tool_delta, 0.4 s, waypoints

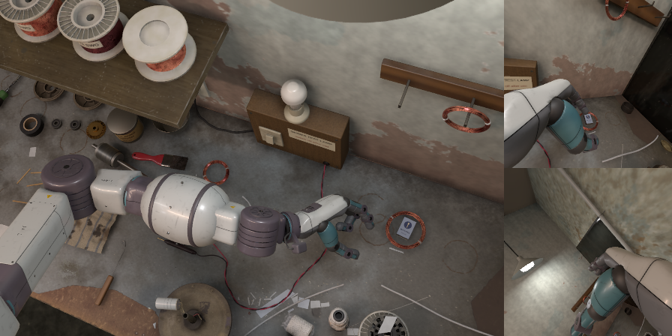R -57 626 -251, -10 17 98, 97 -21 14, 119, tips 21 -14 152, 30 130 154, 6 130 155. L 59 1249 317, 61 71 -35, -50 1 -87, 33, tips 22 -21 153, 22 -95 154, 9 -54 93. Camera 1417, -13 92 37, 99 14 0

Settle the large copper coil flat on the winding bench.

done
